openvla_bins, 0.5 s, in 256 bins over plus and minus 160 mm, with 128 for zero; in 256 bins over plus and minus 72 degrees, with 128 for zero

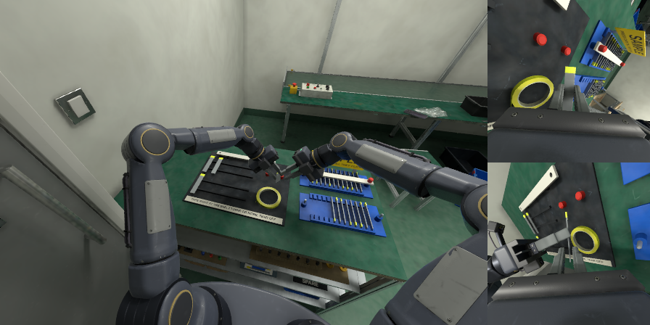R 160 46 677, -64 42 64, 61 78 10, 15. L 136 49 726, 65 64 41, 76 -54 -35, 19. Base. Camera 635, 0 -71 -70

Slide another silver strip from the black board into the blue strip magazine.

116 136 140 129 127 128 0 128 128 128 128 128 128 0 128 128 128
